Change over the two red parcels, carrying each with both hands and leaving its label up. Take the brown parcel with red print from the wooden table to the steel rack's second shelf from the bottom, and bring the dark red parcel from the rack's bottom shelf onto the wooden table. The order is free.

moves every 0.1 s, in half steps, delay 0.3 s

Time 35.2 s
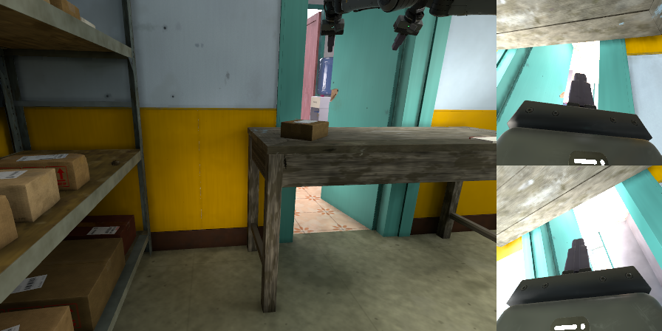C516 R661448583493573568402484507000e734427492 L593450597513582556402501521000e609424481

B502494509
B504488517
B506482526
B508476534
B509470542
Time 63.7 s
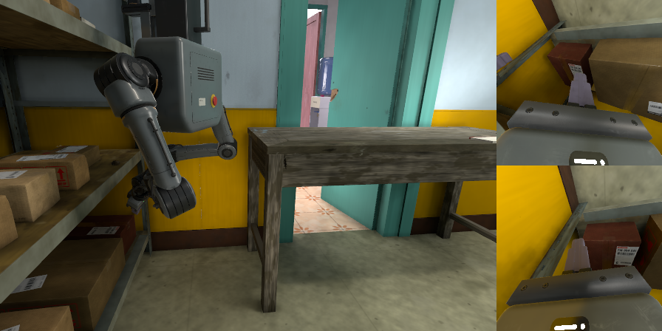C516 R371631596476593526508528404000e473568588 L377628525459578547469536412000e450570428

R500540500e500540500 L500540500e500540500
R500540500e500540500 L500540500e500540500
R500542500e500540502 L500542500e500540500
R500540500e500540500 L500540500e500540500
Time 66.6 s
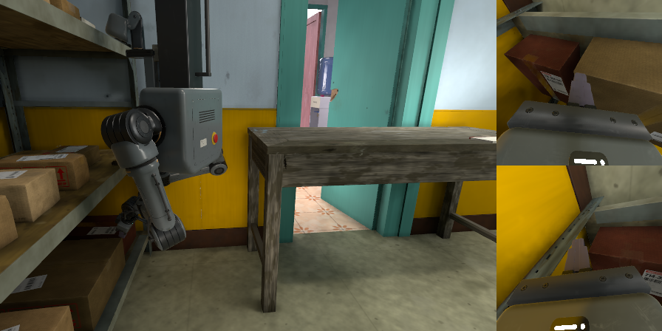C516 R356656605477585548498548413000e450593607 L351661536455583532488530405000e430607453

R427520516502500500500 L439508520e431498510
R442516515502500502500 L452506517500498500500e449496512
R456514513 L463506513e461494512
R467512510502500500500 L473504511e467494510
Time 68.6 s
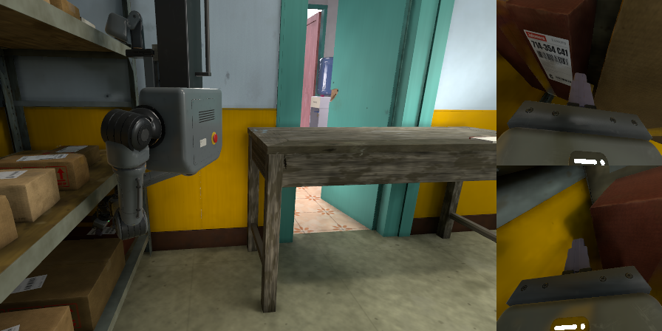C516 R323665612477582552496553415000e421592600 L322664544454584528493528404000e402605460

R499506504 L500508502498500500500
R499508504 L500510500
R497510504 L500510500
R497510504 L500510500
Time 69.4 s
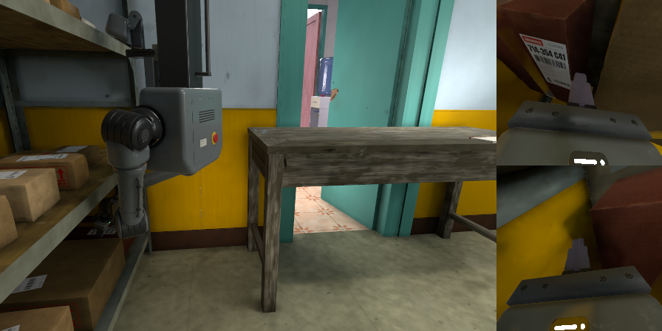C516 R323667614477582553496553415000e420592599 L322667545454584527494527404000e402605461

R499510504 L498510500e494500499
R497510504 L500512500e494498499
R499510504498500500500 L502512500500500498500e496500499
R499508506 L500510500
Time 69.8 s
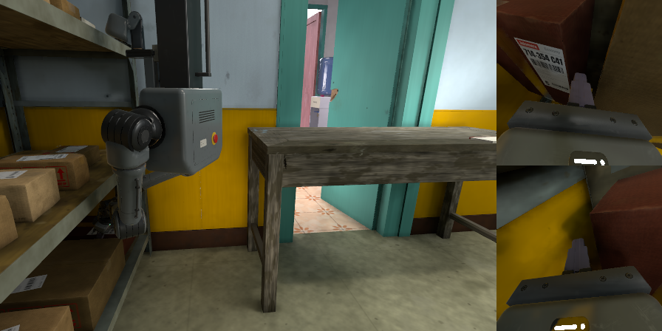C516 R323670615477582553496553415000e419592599 L321670545454584527494527404000e400605460

R499510506 L500512500
R499510504 L500512500
R499510504 L500510500
R497508504 L500510502e492498500
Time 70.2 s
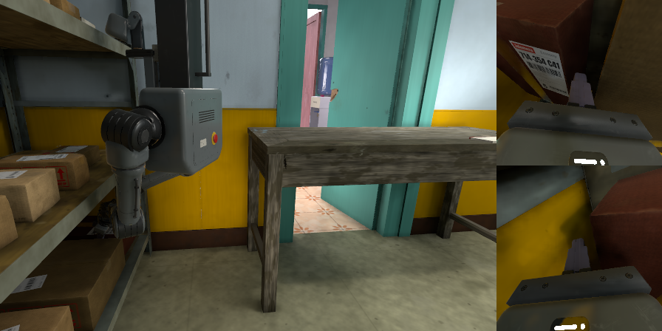C516 R322672616477582552496552415000e418593598 L321672545455585527494528404000e400605460

R498508500 L499510504e488496500
R499506494 L499506506500498500500e487496501
R500502492 L498502508e489496504
R501500494 L501502506e493498503
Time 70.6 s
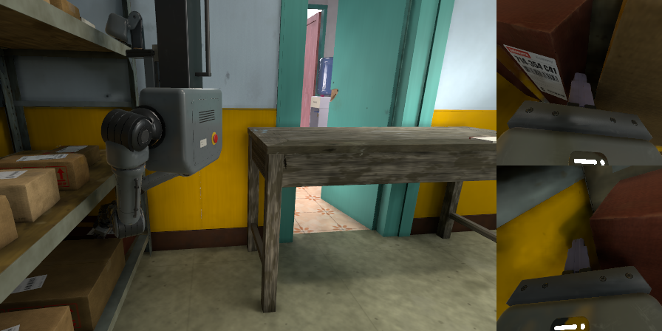C516 R322674616477582552496552415000e417592597 L322675545455585527494528404000e398604461

hold
hold
hold
L498500500
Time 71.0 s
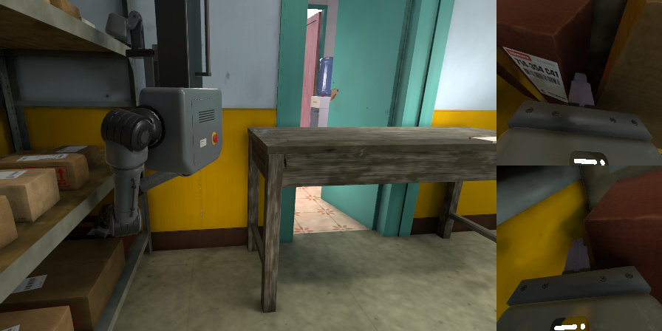C516 R322674615477582552496552415000e417593597 L321675546454585527495528404000e397604461

hold
hold
hold
hold
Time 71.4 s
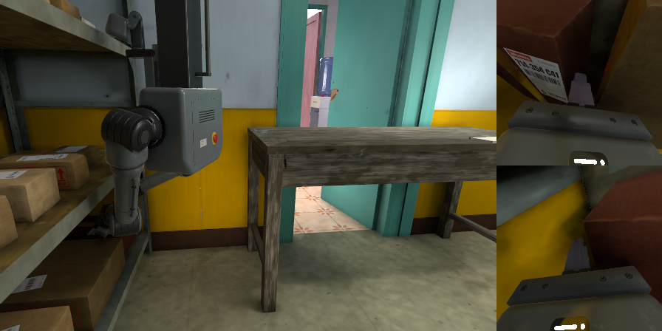C516 R322674615477582552496552415000e417593597 L321675546454585527495528404000e397604461

R501502496 L502500502
R500502490 L500500508
R500500488 L500500512
R499500484 L499500516
R498502479 L500500520
R499504477 L499500522
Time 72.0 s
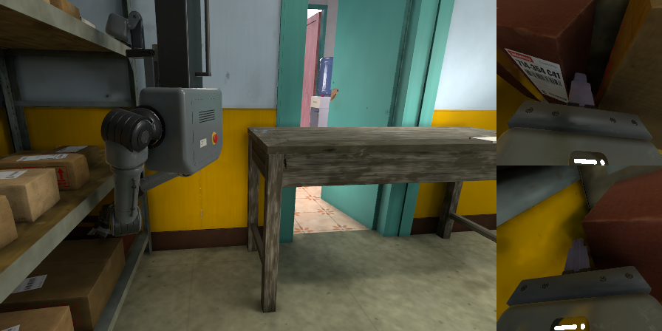C516 R322674615477582552495553415000e417593597 L321675547454585527495527404000e396603462

R499504477
R499504475 L501500523
L501500525
R499502475 L501498525
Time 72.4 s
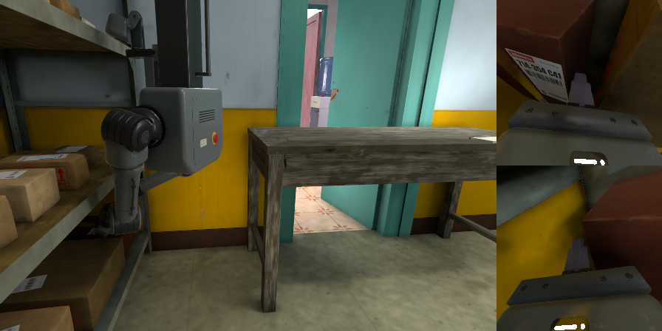C516 R322674614477582552495553415000e417593597 L321675547454585525496526404000e396603463

R503502476 L503496525
R512502480498502502500 L506496528506508501500
R528502481498508502500 L510494531506512501500
R544502483500512500500 L516492532504516501500
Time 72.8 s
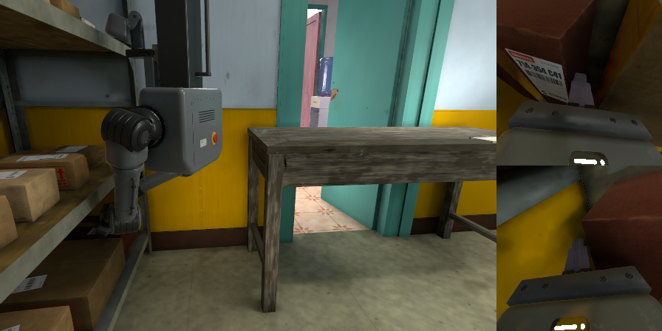C516 R322674614477582552495553415000e417593597 L321675547454585524496525403000e396603463

R553506480500514498500 L516494530504520499500
R558510467498518498500 L514494523506524499500
R556514456498518498500 L511496515506526499500
R548518447498514498500 L509498506506524501500
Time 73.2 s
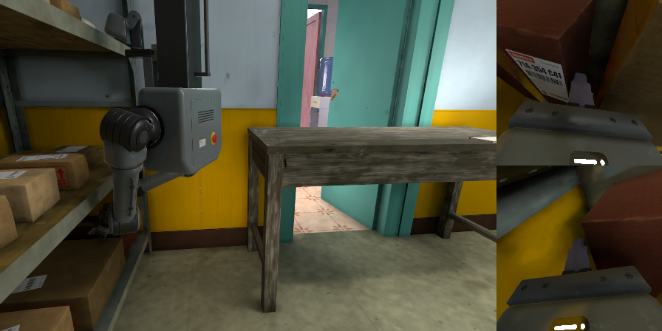C516 R326672614479582554489553416000e422594599 L321675548455586526491525403000e396603462

R543520439498512498500 L506498501506522501500
R538522446498510498500 L507498497504518501500
R531524447496506497500 L508500500504512501500
R522524451 L512504502504508499500
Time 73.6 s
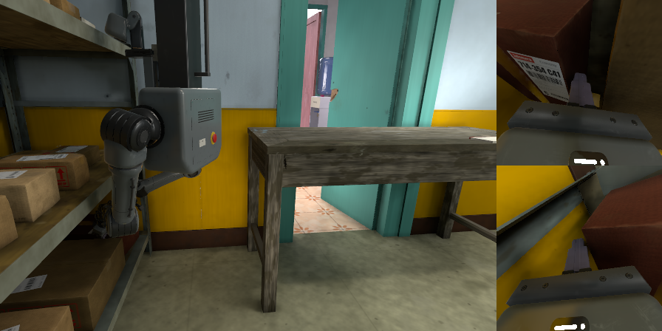C516 R334671612486581557478553418000e425595598 L320675548460585533478526406000e396604458

hold
L515504507
hold
hold
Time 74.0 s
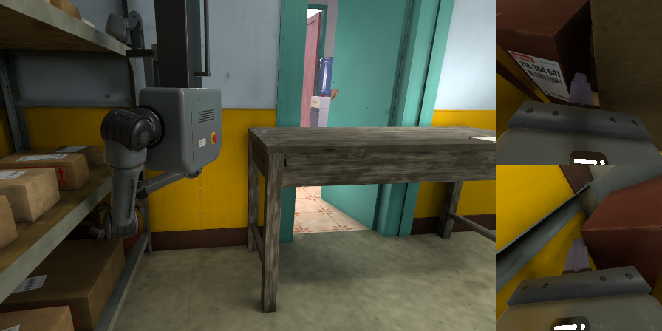C516 R336671609490581558474554420000e425596597 L320674547461585535473526407000e395604457

hold
R514526462 L513502505
R518526461496500499500 L516500503
R525526456496504499500 L514498501502510500500
R532526452496506499500 L516498499502514500500
R544526446496510499500 L519498498502516498500
R547526442496510499500 L521500496502516498500
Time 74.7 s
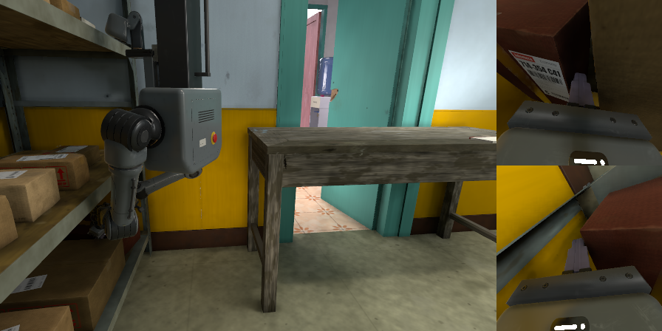C516 R337671609490581558474554420000e425596597 L319674546461585536473527407000e396605456

R547526442496508497500 L521502498504516499500
R538526447496506497500 L523504499504514499500
R527526450 L523506499
hold
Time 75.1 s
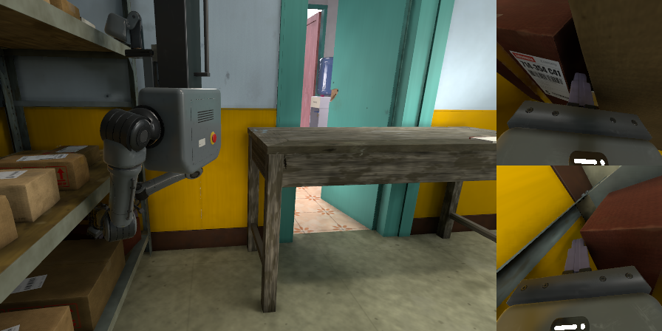C516 R340671607494581558467554422000e427596597 L319674545464585538467526409000e395605454

hold
R517518459 L524502495
R517508465 L522496490
R516490473496498501500 L520486482
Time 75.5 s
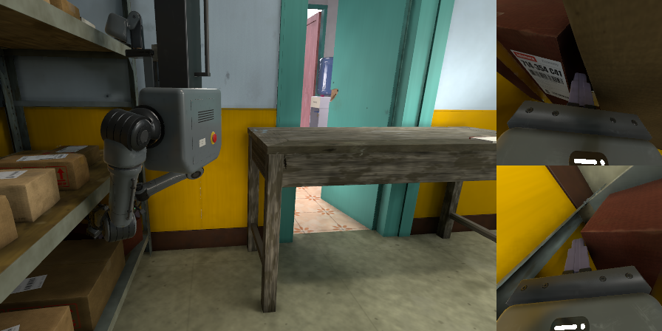C516 R343671606497581559465554423000e428597597 L319674545465585539464526410000e395605454

R516474481495498505500 L517478477
R529472490493494513500 L512484480
R542480496492490521500 L509494486498500500500
R553488491491486525500 L514498491
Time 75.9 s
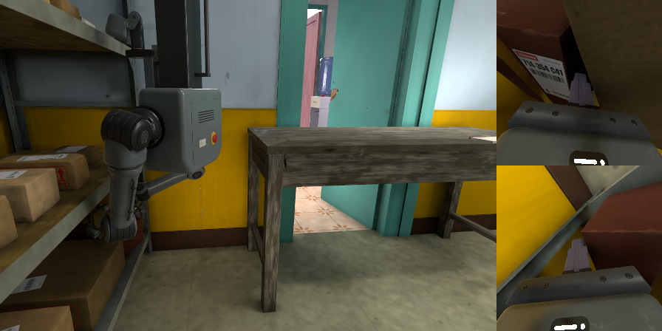C516 R345670604496582558466553422000e429597597 L320672544466585540463527411000e396606453

R559492484490484529500 L519500496
R552496484490482531500 L517502497
R537502489488482530500 L515502499498498500500
R511510498488484530500 L505504503
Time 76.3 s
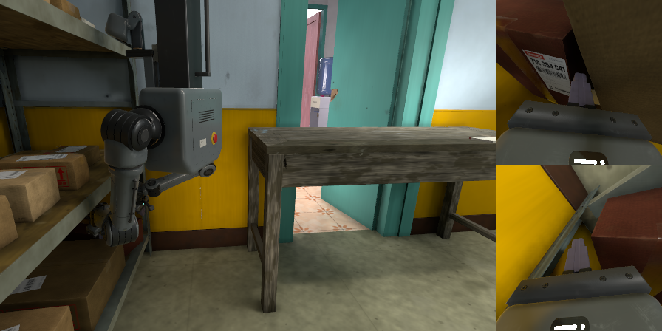C516 R353665602481583552466544417000e444594605 L322669542466585541462527412000e398606451

R489518506490484531500 L497504504
R480522508490482531500 L493506503500498500500
R480522508490482531500 L493508505
R484520507488482530500 L493508505500498500500
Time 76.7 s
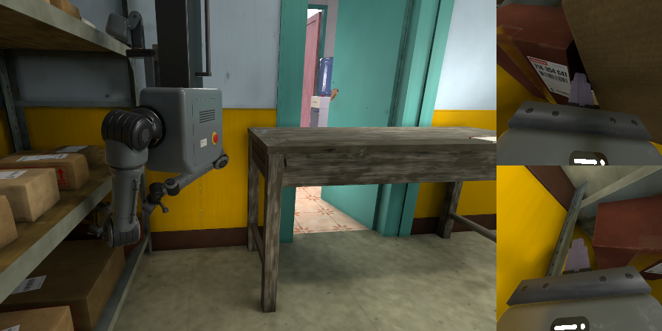C516 R361666600453579539469526409000e460585616 L325669542466585539463526411000e399606450

R484520507488482530500 L493510505
R484518509490482531500 L493512505500498500500
R482516507490482531500 L491512504
R482516507490484529500 L491514506500498500500
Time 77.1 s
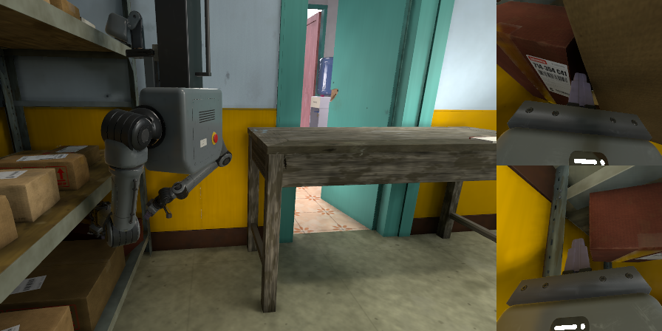C516 R357670601434570526476514404000e462583617 L325669542466586539464526410000e398606451

R484514507491486525500 L489514506
R486508507492488521500 L491516506
R488506508494490517500 L489516506
R490506508495492513500
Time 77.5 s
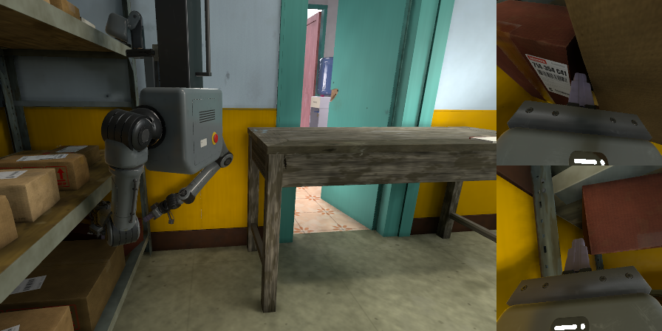C516 R354675602416554510489500401000e463585614 L324669542466586537465525410000e398606452

R491504506496494511500
R491502506498494510500 L489518506
R493504507498496510500 L489518506502498502500
hold
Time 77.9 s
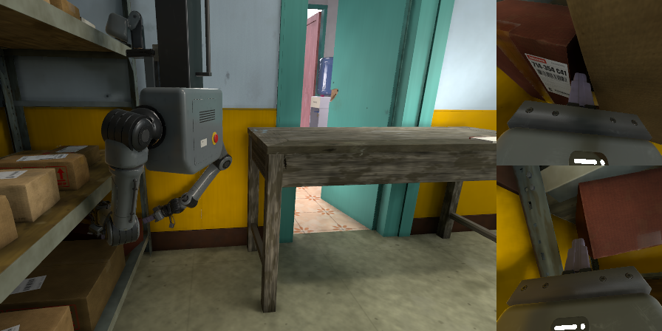C516 R353677602410543501496494400000e461588612 L324669542466586537465525410000e398606452

hold
R494498507500498500500 L491518506502500500500
hold
R495496505500500500500
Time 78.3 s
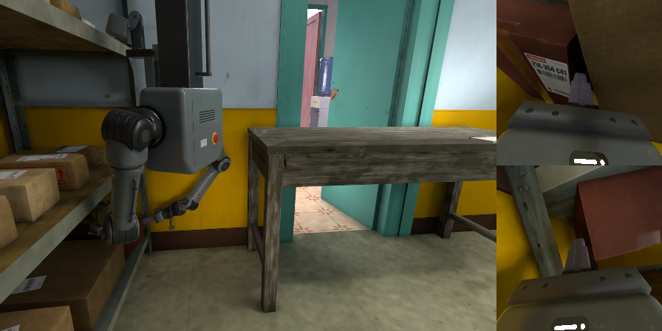C516 R352678602408538498499493400000e461589610 L324669542465586537466525409000e397606452

hold
hold
hold
hold
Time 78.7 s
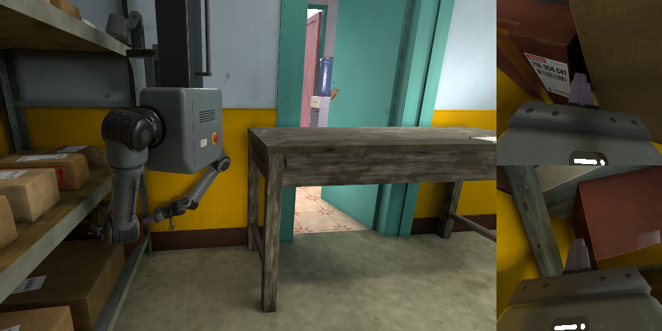C516 R352677602408538498499492400000e460589610 L324669542466587536466525409000e397606452

R494498507
R492498511
hold
R494496507
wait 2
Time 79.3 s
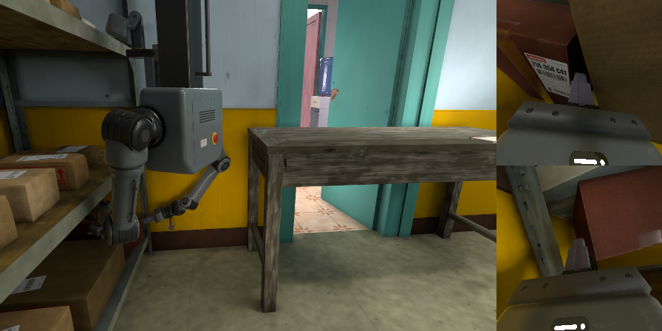C516 R352677603408539498499492400000e460589611 L324669542466587536466525409000e397606452

R495498505
R491498504 L488516508
R487498505502502502500 L486512509
R482498507501504504500 L484508509
R482498507 L484504509502500502500
R487498503500502502500 L489492506
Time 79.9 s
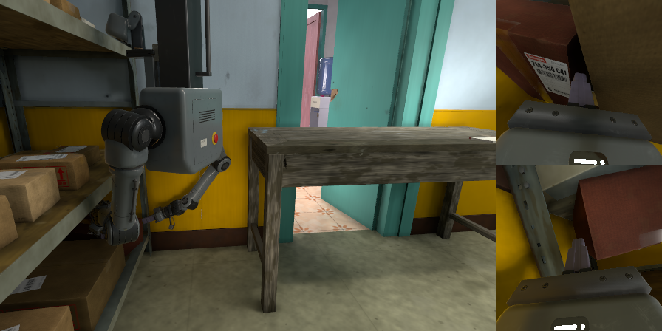C516 R351677603408538498499492400000e460590610 L324669542466587536466525409000e397606453

R492502498500504502500 L496492501
R492504498502504502500 L498494502
R492502500
R491500502 L496504501
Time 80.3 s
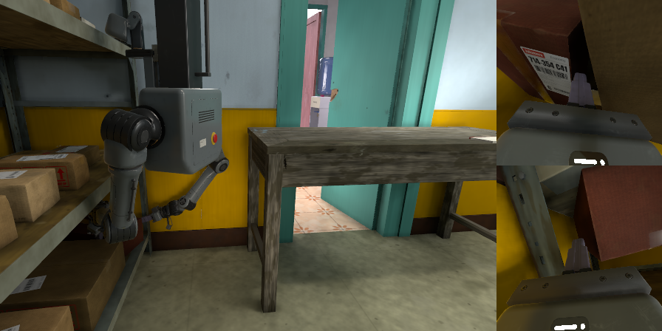C516 R347677605407536500497493400000e458591608 L321670544465586537466525409000e396605454

R493500503 L495510503
R496502501 L498512502
R496502501 L500512500500500502500
R496502499500502502500 L502512498
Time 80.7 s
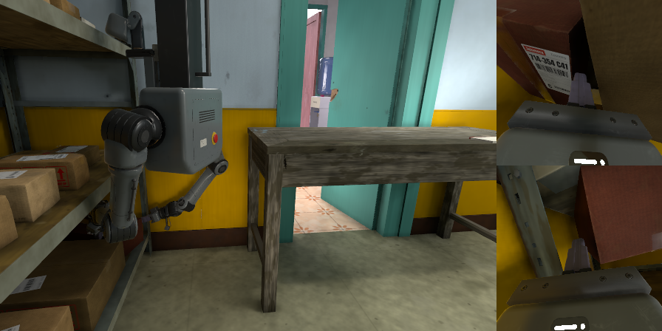C516 R346677604406535502496493400000e457592607 L320669544465586537466525409000e395605454

R496502499 L500512500
R496502501 L498512500
L498512502
R498502502 L500512502
